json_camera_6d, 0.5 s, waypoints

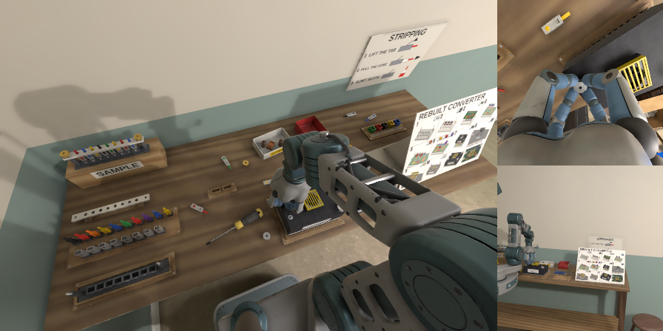R 114 108 631, 0 53 85, 51 73 -46, 18, tips 0 -18 157, 19 0 157, 0 19 157, -18 0 157. Base. Head 70 58. Camera 696, 0 -53 -85
{"arm": {"position": [0.114, 0.108, 0.631], "rotation": [0.863, -0.428, 0.269, 0.505, 0.731, -0.458], "gripper": 0.018, "thumb": [0.000, -0.018, 0.157], "index": [0.019, 0.000, 0.157], "middle": [0.000, 0.019, 0.157], "ring": [-0.018, 0.000, 0.157]}, "base": [0.000, 0.000, 0.000], "head": [1.220, 1.012]}

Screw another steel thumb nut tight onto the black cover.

{"arm": {"position": [0.114, 0.107, 0.629], "rotation": [0.303, -0.808, 0.506, 0.953, 0.257, -0.160], "gripper": 0.038, "thumb": [0.000, -0.029, 0.157], "index": [0.028, 0.000, 0.156], "middle": [0.000, 0.030, 0.157], "ring": [-0.029, 0.000, 0.157]}, "base": [0.000, 0.000, 0.000], "head": [1.219, 1.012]}
